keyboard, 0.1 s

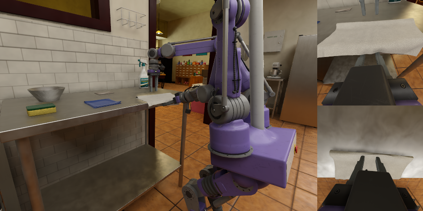R -32 154 1038, 0 100 0, 77 0 63, 34. L 55 230 932, -63 43 65, 71 0 70, 31. Camera 1102, 0 25 97, 100 -2 0

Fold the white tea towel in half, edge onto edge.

-
